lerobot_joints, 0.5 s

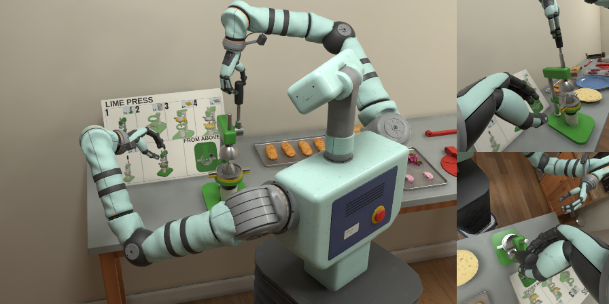R joints 129 43 -91 73 -82 110 111, 443 -49 419, -1 -46 -89, 0 89 -46, 25, tips 13 21 104, 18 57 106, 3 59 105. L joints 43 41 10 93 142 -118 36, 461 225 299, -27 -59 -77, -61 72 -34, 27, tips 12 -19 104, 18 -59 105, 4 -59 105. Torso joints 309. Base. Camera -635 851 1103, 66 -52 -54, -62 -78 0
{"right_j1.pos": 128.9, "right_j2.pos": 42.6, "right_j3.pos": -91.3, "right_j4.pos": 72.6, "right_j5.pos": -81.9, "right_j6.pos": 110.3, "right_j7.pos": 111.0, "right_grip.pos": 31, "right_thumb_x.pos": 12.7, "right_thumb_y.pos": 20.8, "right_thumb_z.pos": 104.0, "right_index_x.pos": 17.6, "right_index_y.pos": 57.4, "right_index_z.pos": 105.7, "right_middle_x.pos": 3.2, "right_middle_y.pos": 59.2, "right_middle_z.pos": 105.0, "left_j1.pos": 43.3, "left_j2.pos": 40.6, "left_j3.pos": 9.9, "left_j4.pos": 93.4, "left_j5.pos": 141.9, "left_j6.pos": -118.3, "left_j7.pos": 35.6, "left_grip.pos": 34, "left_thumb_x.pos": 12.3, "left_thumb_y.pos": -19.3, "left_thumb_z.pos": 104.4, "left_index_x.pos": 17.5, "left_index_y.pos": -58.6, "left_index_z.pos": 105.5, "left_middle_x.pos": 3.8, "left_middle_y.pos": -59.2, "left_middle_z.pos": 104.9, "t1.pos": 309.0, "forward.pos": 0.0, "left.pos": 0.0, "turn_left.pos": 0.0}

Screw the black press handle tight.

{"right_j1.pos": 129.7, "right_j2.pos": 43.9, "right_j3.pos": -92.6, "right_j4.pos": 74.3, "right_j5.pos": -83.6, "right_j6.pos": 106.9, "right_j7.pos": 136.1, "right_grip.pos": 38, "right_thumb_x.pos": 12.6, "right_thumb_y.pos": 17.7, "right_thumb_z.pos": 104.3, "right_index_x.pos": 17.1, "right_index_y.pos": 60.3, "right_index_z.pos": 106.0, "right_middle_x.pos": 2.7, "right_middle_y.pos": 62.6, "right_middle_z.pos": 105.1, "left_j1.pos": 43.3, "left_j2.pos": 40.6, "left_j3.pos": 9.9, "left_j4.pos": 93.4, "left_j5.pos": 141.9, "left_j6.pos": -118.3, "left_j7.pos": 35.6, "left_grip.pos": 34, "left_thumb_x.pos": 12.2, "left_thumb_y.pos": -19.4, "left_thumb_z.pos": 104.4, "left_index_x.pos": 17.5, "left_index_y.pos": -58.6, "left_index_z.pos": 105.5, "left_middle_x.pos": 3.8, "left_middle_y.pos": -59.2, "left_middle_z.pos": 104.9, "t1.pos": 309.0, "forward.pos": 0.0, "left.pos": -0.1, "turn_left.pos": 0.0}
